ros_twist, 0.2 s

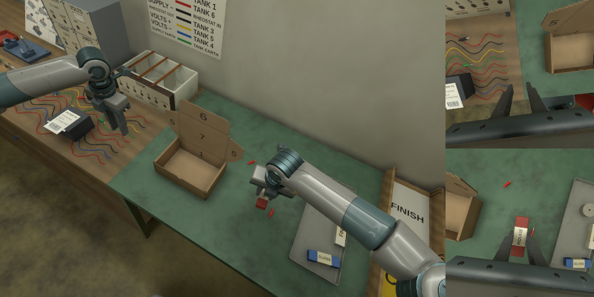R 642 -192 987, 21 0 -98, 1 -100 0, 33. L 640 362 1044, 1 0 -100, -12 -99 0, 36. Base. Camera 244 -118 1687, 59 14 -80, 36 -93 10

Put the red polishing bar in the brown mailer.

right_twist: {linear: {x: 0.007, y: 0.242, z: 0.020}, angular: {x: 0.02, y: 0.00, z: -0.18}}
right_gripper: {position: 0.000}
left_twist: {linear: {x: 0.000, y: 0.003, z: -0.001}, angular: {x: 0.00, y: 0.00, z: 0.00}}
left_gripper: {position: 0.036}
cmd_vel: {linear: {x: 0.000, y: 0.000}, angular: {z: 0.00}}
